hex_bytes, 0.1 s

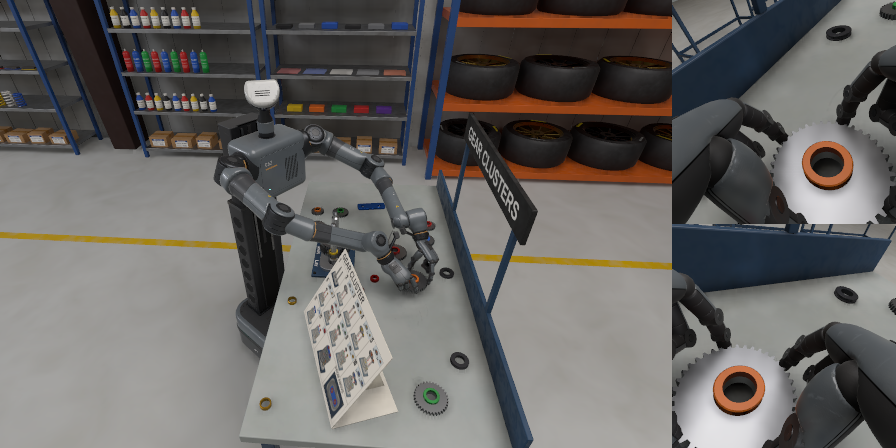R 261 998 1000, 27 94 22, 54 4 -84, 53, tips 13 -1 123, 28 91 125, 6 45 64, -14 43 56. L 325 997 1056, -28 93 -24, -74 -5 67, 54, tips 14 1 124, 28 -94 125, 6 -45 63, -13 -42 57. Base. Camera 1881, 0 58 81, 100 0 0

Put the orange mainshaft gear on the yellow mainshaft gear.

8677477607E77FF83B99B8008008007F17F87F08008008008008008008048A17337E580883096C80E8088048008008008008008007FE7EF7F0800800800
